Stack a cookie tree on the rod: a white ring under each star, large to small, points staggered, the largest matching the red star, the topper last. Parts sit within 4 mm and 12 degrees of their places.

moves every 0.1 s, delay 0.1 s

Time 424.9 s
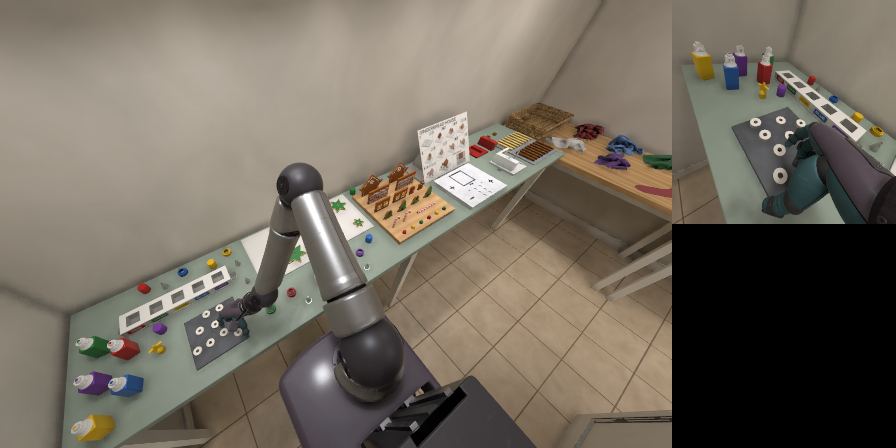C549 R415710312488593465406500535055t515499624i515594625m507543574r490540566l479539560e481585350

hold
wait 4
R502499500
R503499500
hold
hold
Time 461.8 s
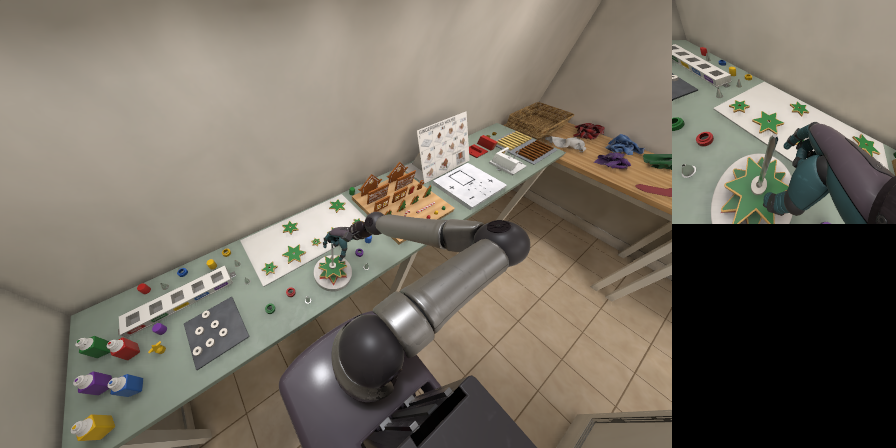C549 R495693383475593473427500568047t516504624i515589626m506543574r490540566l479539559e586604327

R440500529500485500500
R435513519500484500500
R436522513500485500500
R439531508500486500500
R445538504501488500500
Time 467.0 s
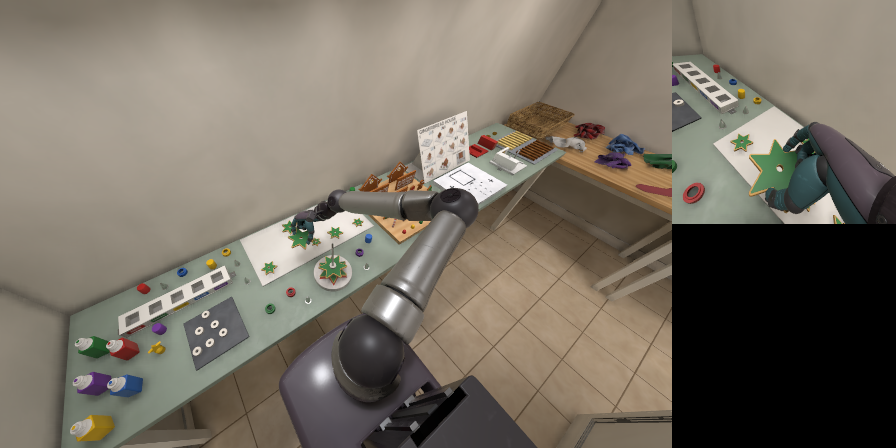C549 R467680390477593472421500562039t515510624i515582625m506544563r490542557l478541551e567599345

R542450475499517500500
R548461471500516500500
R552474469500514500500
R550488471499512500500
R543498475499509500500
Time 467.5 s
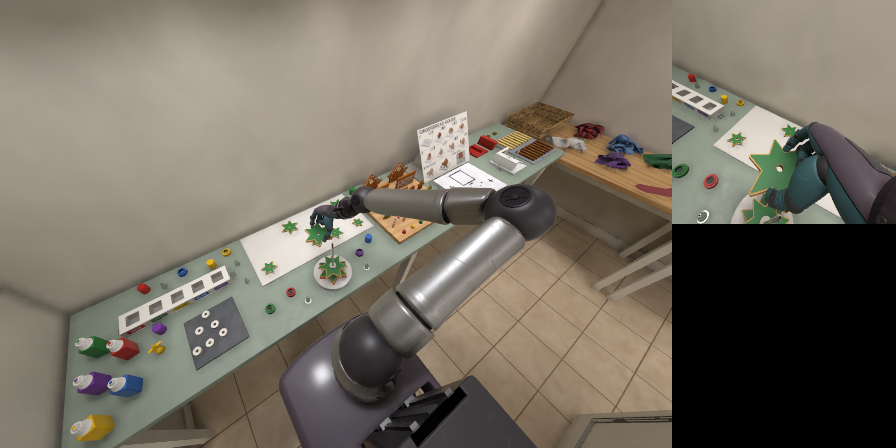C549 R484663381471593477437500578039t515510624i515582625m506545562r490542556l478542551e578576321

R530503483
R516503490500502500500
R507502496
R502501498
hold
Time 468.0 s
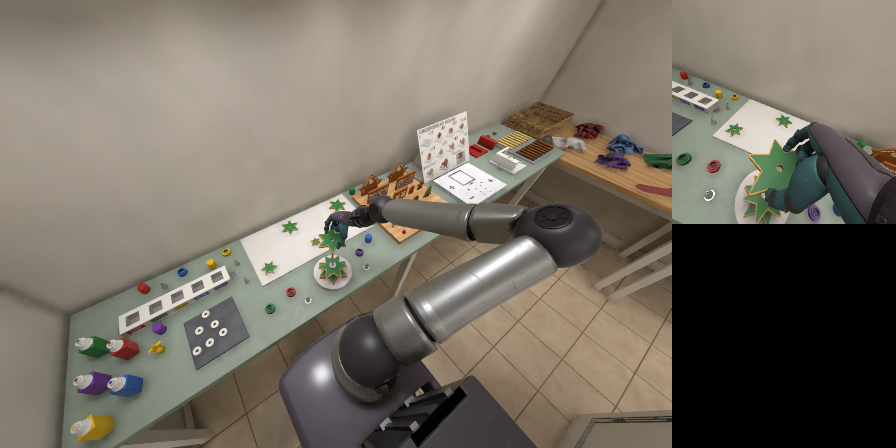C549 R496663374469593479444500583039t515510624i515582625m506545562r490542556l478542551e584574308

hold
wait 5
R499506500
R499512500
R499516500
R500517499
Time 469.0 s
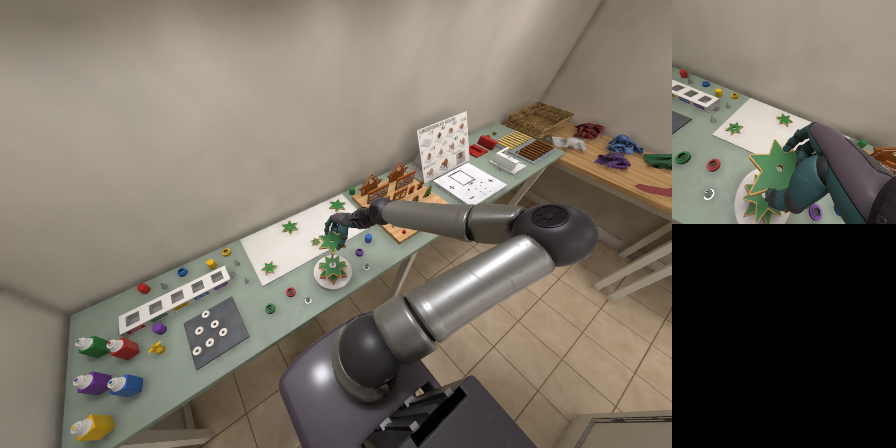C549 R496665374469593479444500583039t515510624i515582625m506545562r490542556l478542551e584575309

R500517499
R500519499
R500528499
R500537499
R500546499
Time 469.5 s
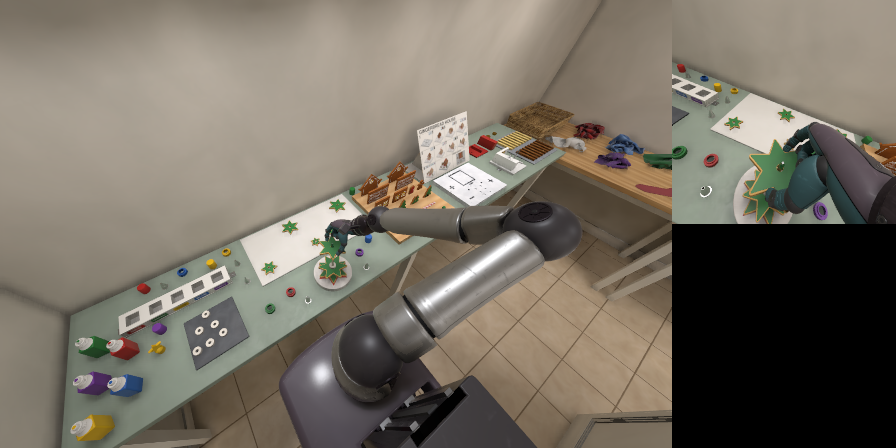C549 R497675374469593479444500583039t515510624i515582625m506545562r490542556l478542551e584578313

R499550499
R499552499
R500549499
R500540499
R500529499
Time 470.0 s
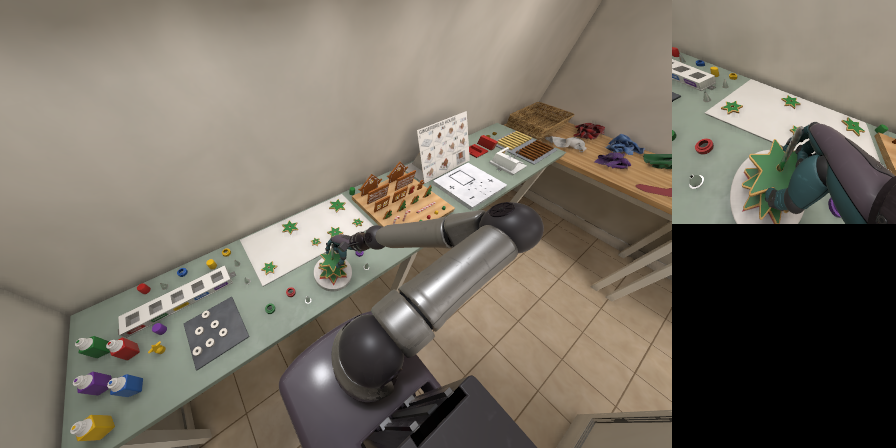C549 R496696374469593479444500583039t515510624i515582625m506545562r490542556l478542551e583589324

R500517499
R500508499
hold
hold
hold
Rt501510500i501491500
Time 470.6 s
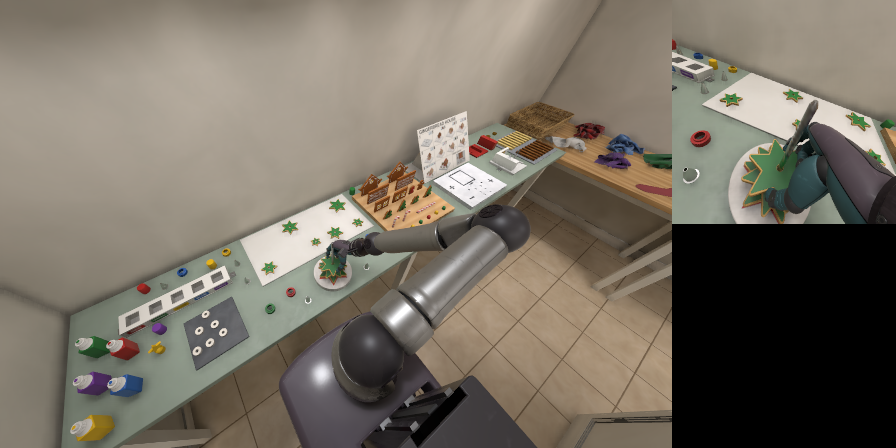C549 R497703374469593479444500583039t515510624i515582625m506545562r490542556l478542551e583594328

Rt500503500i500497500
Rt500499500i500501500
Rt500497500i500503500
Rt500495500i500505500
Rt500494500i500507500m500499505r500500503l500499502
Rt499497500i500504500m500498507r500499504l501498506
Rt500499500m500499508r500500505
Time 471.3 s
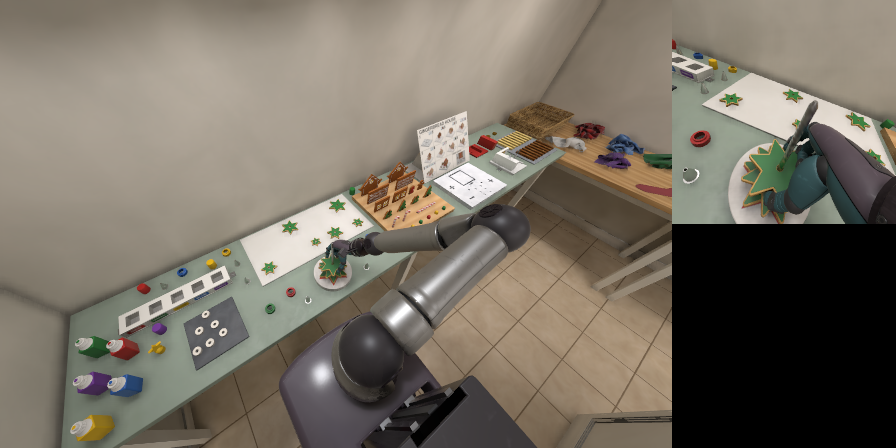C549 R497703374469593479444500583047t515504624i515588626m506545564r490542557l478541552e583594328

R500498499m500500506r500500504l500500502
R502489500m500500504r500500503l500500502
R504477502m500500503
R506460504500498500500r500500502e512488475
R504447504500497500500l500500502e514486470
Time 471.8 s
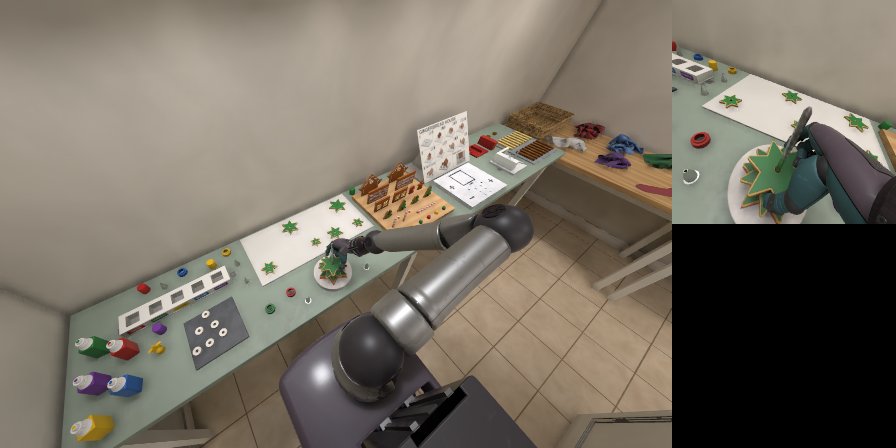C549 R497699374469593479444500583049t515503624i515590626m506543573r490542563l478540558e583593326

R499438502500496500500e510480470
R490436498500495500500r500499501
R474442492500494500500
R459452486500493500500r500499501
R447467481500493500500r500499501
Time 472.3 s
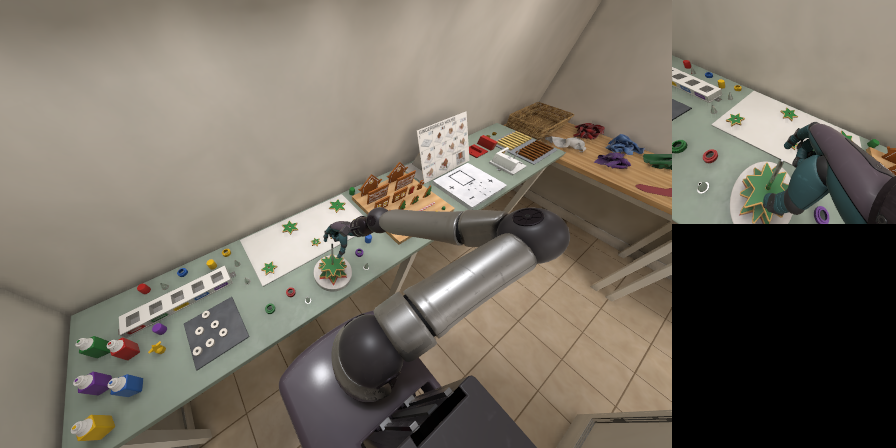C549 R495675375471593478439500579049t515503624i515590626m506544574r490541565l478540560e585583316

R440481477499493500500
R436494475500493501500
R435502474500492501500
R436509473500492501500
R437513473500491500500
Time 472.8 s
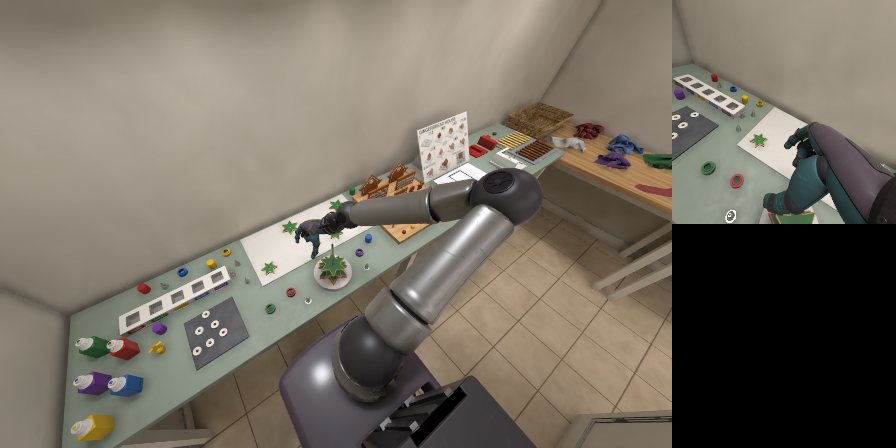C549 R470667366473593474431500572049t515503624i515590626m506544574r490540566l478540560e568569326

R438516473500491500500
R438518474500491500500
R439520474500492500500
R440522473500492500500
R440523473501491500500
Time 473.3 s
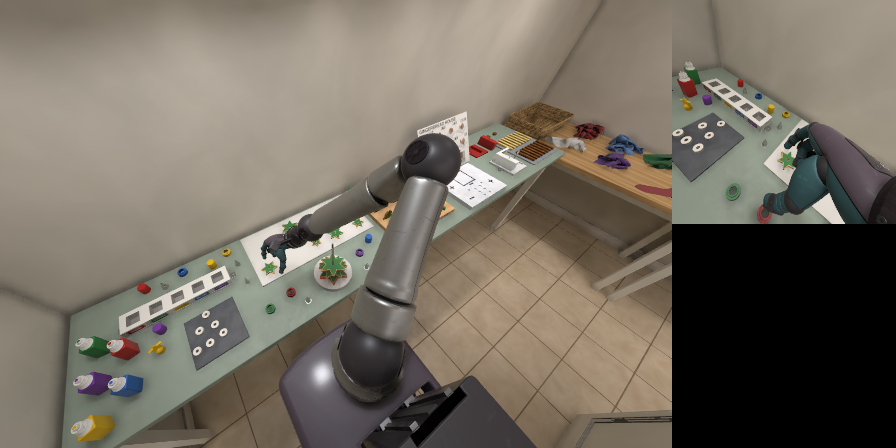C549 R444674354477593470422501562049t515503624i515590626m506544574r490540566l478540560e538563341

R440524473501491501500
R440524474501491501500
R441525474500492500500
R441524474500492500500
R441525474501493500500
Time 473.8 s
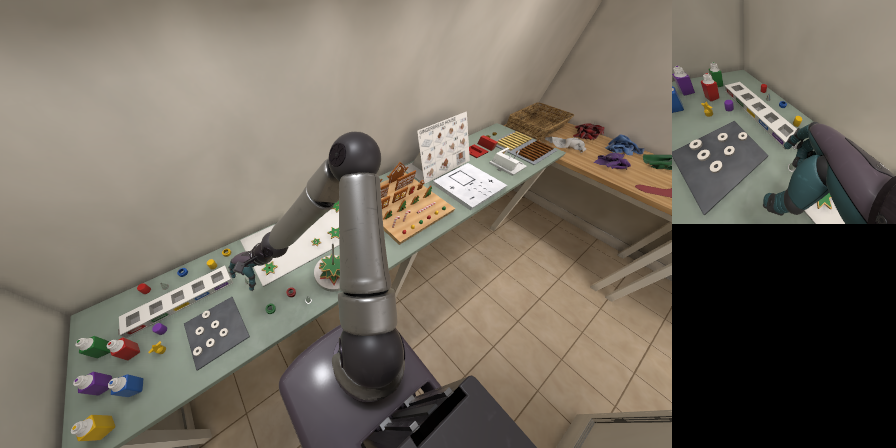C549 R418685343481593468414500552049t515503624i515590626m506544574r490540566l478540560e506567347

R442526474501493500500
R443528474501493500500
R445531476500494501500
R449535478500495501500
R459537482500496501500
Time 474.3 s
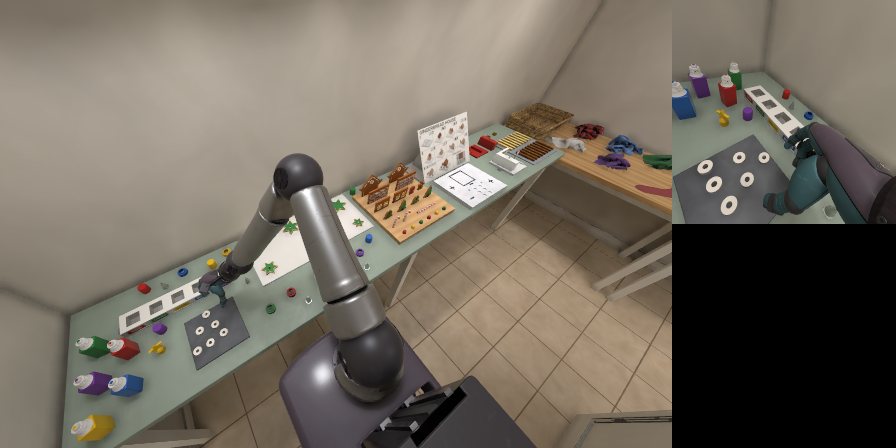C549 R393697332485593466409501542049t515503624i515590626m506544574r490540566l478540560e479579346

R471536487501496500500
R485526493
R495515497
R500506499500500501500
R501502500
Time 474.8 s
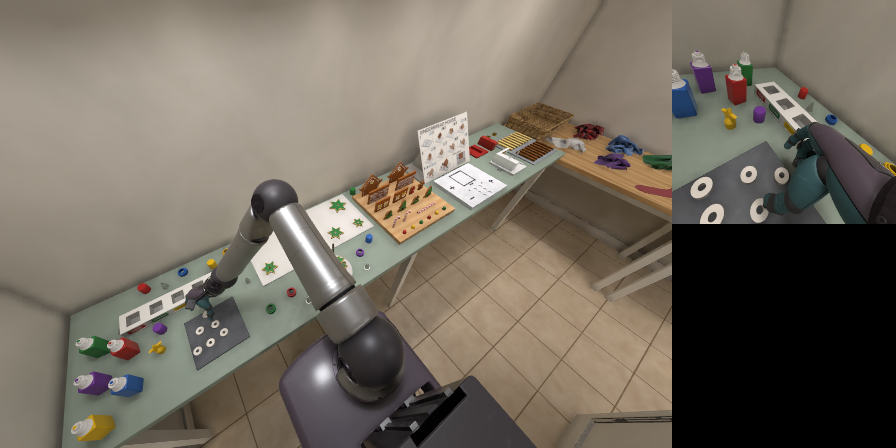C549 R381710327487593466407501537049t515503624i515590626m506544574r490540566l478540560e467593345

hold
R501500500
hold
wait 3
R503498500
hold
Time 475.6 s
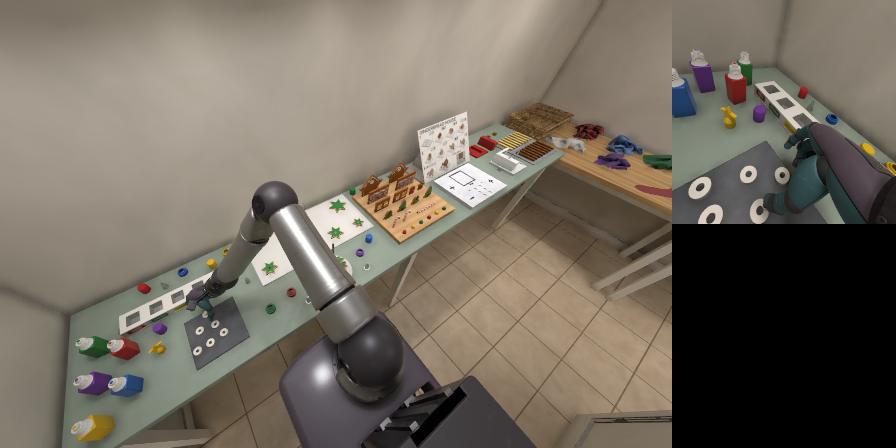C549 R381711327486593466407500537049t515503624i515590626m506544574r490540566l478540560e467594345

hold
hold
hold
R502501502t500512500i501489500
R502504504
R502507506t499511500i500489500
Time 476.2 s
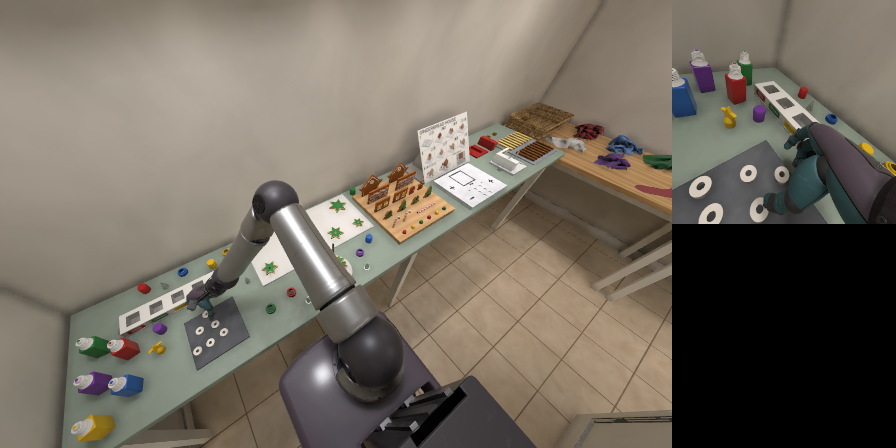C549 R381711327486593466407500537045t515506624i515587626m506544574r490540566l478540560e467594345

R502508505t499500500i500499500
R502509504t500503500i500495500m500500499r500500499l501500499
R501509503t500502500i500495500m499500500r500500501l501499500
R501509502t501504500r500500501
R501509501t500504500m500500501
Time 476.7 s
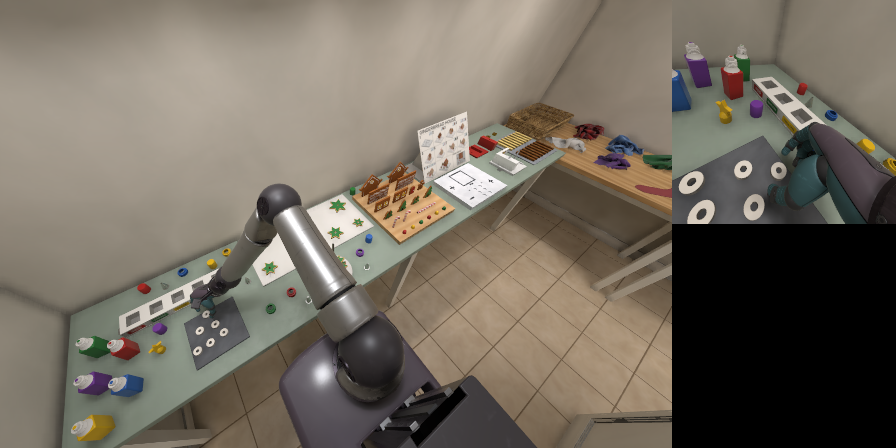C549 R381715329486593466407500537030t515515624i515577626m506544574r490540566l479539559e468598347

R502508500t500503500i500496500r500500499
R501506500t500507499i500492499m500500498r500501498l500501498
R501503499t500502500i500498500m500501500r500500499l500501500
Ri500503500m500500501r500500501
Rr500500501l500500501
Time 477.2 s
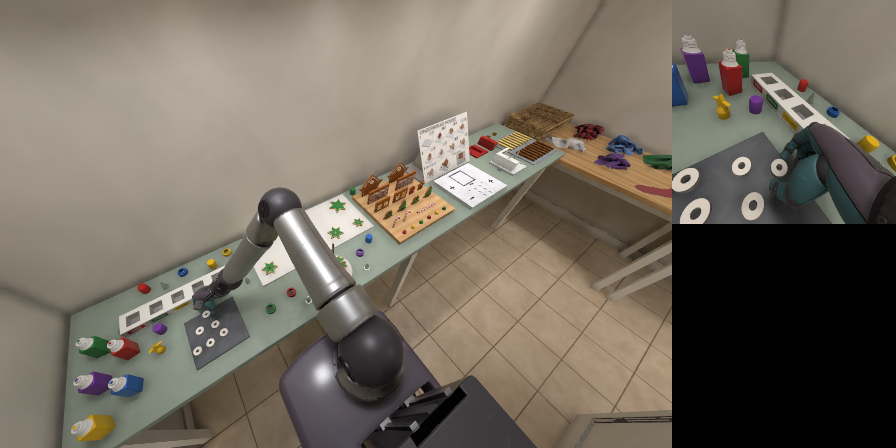C549 R381718330486593465407500537019t515522624i515569625m506543573r490540565l479539559e468601348

Rt500499500
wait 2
Rt500505500i499495500
hold
Rt500505500i500495500
Rt500504500i500494500
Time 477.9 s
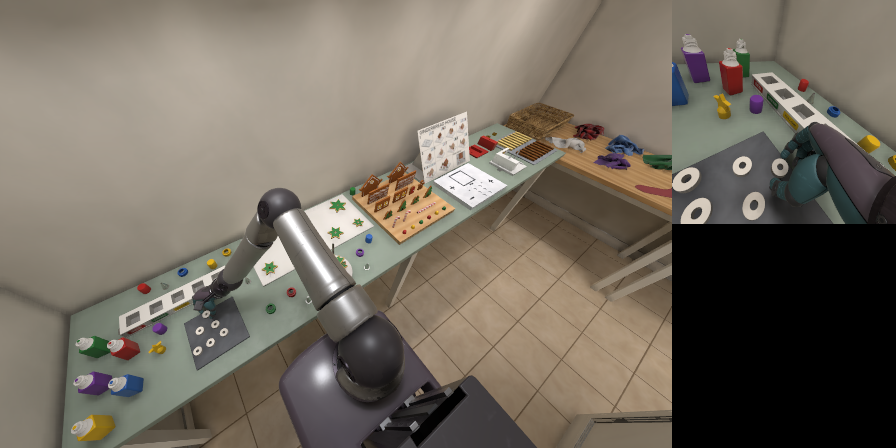C549 R381719329486593466407500537017t515524624i515570626m506543575r490540566l479539560e467601348

Rt500504500i500494500
Rt500504500i500494500
Rt500502499i500497499
Rt500506498i501493498m500500498r500500499l500500499
Rt501510497i502489496m500500497r500500497l500500497
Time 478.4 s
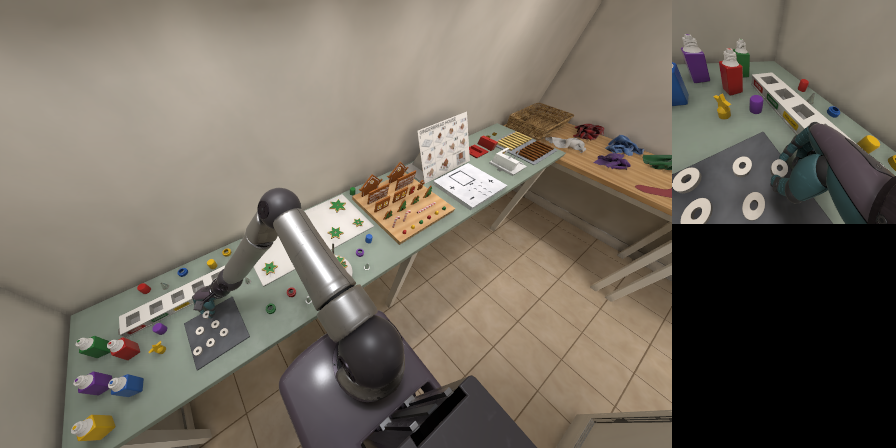C549 R381719329486593466407500537012t515528625i515565626m506543575r490540566l479539560e467601348

Rt501512497i502489497m500500497l501500497
R501494500m500500497r500500497
R501484500m500500497r500500497l501501498
R506476502m500500497l500500498
R514474505500501500500m500500497r500500497l500500498
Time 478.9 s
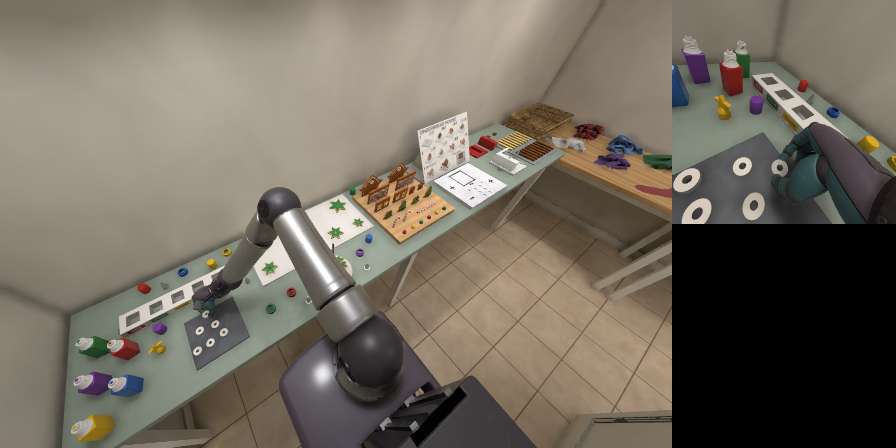C549 R381717329486593465407500537010t515529624i516563625m506544570r490540562l479540556e468600348

R527474509500502500500m500500497r500500497l500500498
R540473514500503500500
R551471518500504500500m500500497r500501498l500501498e541466508
R557470520500505500500e548466508
R559470521500506500500e554468507
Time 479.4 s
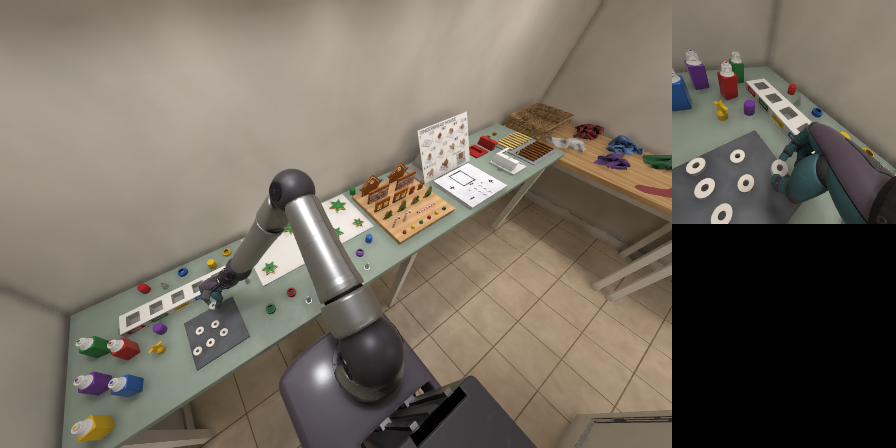C549 R393706334485593466409500540010t515529624i516563625m506544566r490540558l479540553e478587350

R559471521500506500500t502511498m500501498r499501498l500501499e558471505
R560471521499507500500
R560471521499507500500
R560471521499507500500i501489497r500502499
R560472521500507500500
